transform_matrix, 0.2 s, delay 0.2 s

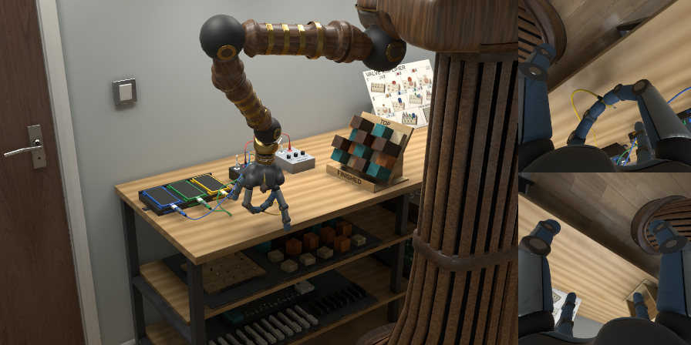R 412 -496 283, 0 0 -100, 0 100 0, 195, tips 0 -110 179, 109 0 179, 0 109 179, -109 0 179. L 305 506 50, 11 5 -99, -39 92 0, 2, tips 0 11 162, 116 0 176, 0 -11 162, -115 0 177. Base. Camera -1331 1166 938, 85 -34 -39, -38 -93 -1
right matrix: -1.000 0.000 -0.002 0.412 0.000 1.000 0.000 -0.496 0.002 0.000 -1.000 0.283; gripper: 0.195; thumb: 0.000 -0.110 0.179; index: 0.109 0.000 0.179; middle: 0.000 0.109 0.179; ring: -0.109 0.000 0.179
left matrix: -0.915 -0.388 0.109 0.305 -0.386 0.921 0.045 0.506 -0.118 -0.001 -0.993 0.050; gripper: 0.002; thumb: 0.000 0.011 0.162; index: 0.116 0.000 0.176; middle: 0.000 -0.011 0.162; ring: -0.115 0.000 0.177
base: 0.000 0.000 0.000

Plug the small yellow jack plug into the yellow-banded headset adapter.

right matrix: -1.000 0.000 -0.003 0.411 0.000 1.000 -0.001 -0.496 0.003 -0.001 -1.000 0.283
left matrix: -0.977 -0.173 0.125 0.328 -0.171 0.985 0.023 0.507 -0.127 0.001 -0.992 0.046; gripper: 0.000; thumb: 0.000 0.003 0.156; index: 0.116 0.000 0.177; middle: -0.001 0.001 0.153; ring: -0.116 0.000 0.177
